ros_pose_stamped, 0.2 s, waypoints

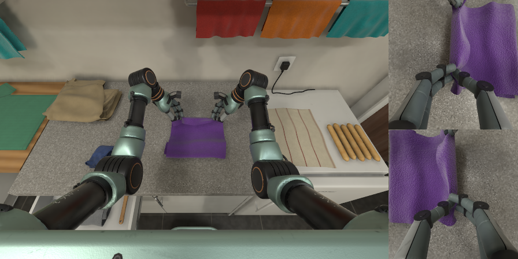R 598 -94 222, 6 45 -89, 100 -2 6, 0, tips 0 -5 145, 12 0 145, -12 10 147. L 603 67 223, 4 -46 -89, -100 3 -6, 0, tips 0 7 146, 12 -3 146, -12 -6 147. Base. Head 0 56. Camera 126 0 829, 55 0 -83, 0 -100 0
right_pose: {position: {x: 0.5980, y: -0.0940, z: 0.2216}, orientation: {x: -0.690, y: -0.685, z: -0.186, w: 0.142}}
right_gripper: {position: 0.0000}
right_thumb: {thumb_x: 0.0000, thumb_y: -0.0052, thumb_z: 0.1455}
right_index: {index_x: 0.0115, index_y: -0.0004, index_z: 0.1451}
right_middle: {middle_x: -0.0115, middle_y: 0.0097, middle_z: 0.1473}
left_pose: {position: {x: 0.6029, y: 0.0667, z: 0.2225}, orientation: {x: 0.671, y: -0.702, z: 0.187, w: 0.148}}
left_gripper: {position: 0.0000}
left_thumb: {thumb_x: 0.0000, thumb_y: 0.0070, thumb_z: 0.1456}
left_index: {index_x: 0.0115, index_y: -0.0030, index_z: 0.1457}
left_middle: {middle_x: -0.0115, middle_y: -0.0062, middle_z: 0.1469}
base: {forward: 0.0000, left: 0.0000, turn_left: 0.000}
head: {pan: 0.000, tilt: 0.980}

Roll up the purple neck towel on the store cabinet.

right_pose: {position: {x: 0.5798, y: -0.0934, z: 0.2598}, orientation: {x: -0.677, y: -0.693, z: -0.218, w: 0.123}}
right_thumb: {thumb_x: 0.0000, thumb_y: 0.0226, thumb_z: 0.1274}
right_index: {index_x: 0.0115, index_y: -0.0179, index_z: 0.1345}
right_middle: {middle_x: -0.0115, middle_y: -0.0144, middle_z: 0.1347}
left_pose: {position: {x: 0.5838, y: 0.0674, z: 0.2607}, orientation: {x: 0.666, y: -0.702, z: 0.217, w: 0.126}}
left_thumb: {thumb_x: 0.0000, thumb_y: -0.0210, thumb_z: 0.1276}
left_index: {index_x: 0.0115, index_y: 0.0161, index_z: 0.1347}
left_middle: {middle_x: -0.0115, middle_y: 0.0168, middle_z: 0.1344}
base: {forward: -0.0002, left: 0.0000, turn_left: 0.000}
